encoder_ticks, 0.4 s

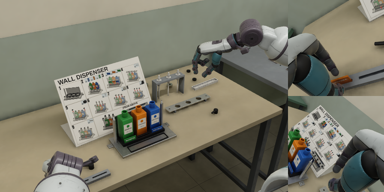R joints 121 42 -67 101 79 -58 14, 821 -33 1083, 19 20 -96, 66 69 28, 5, tips 21 40 153, 24 76 155, 9 54 93. L joints 83 90 -58 105 58 -45 47, 700 627 840, 12 1 -99, -95 -29 -12, 9, tips 21 -37 154, 23 -79 155, 9 -54 93. Torso joints 317. Base. Camera -122 672 1671, 77 -36 -52, -43 -90 -2
3420,2526,1280,3196,2952,1388,2204,5,21,40,153,24,76,155,9,54,93,2993,3074,1388,3244,2704,1533,2586,9,21,-37,154,23,-79,155,9,-54,93,317,0,0,2048

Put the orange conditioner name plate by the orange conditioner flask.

3420,2526,1281,3196,2952,1388,2203,5,21,40,153,23,76,155,8,54,92,2993,3074,1388,3245,2703,1533,2586,0,21,-45,153,24,-71,155,9,-54,93,317,0,0,2048
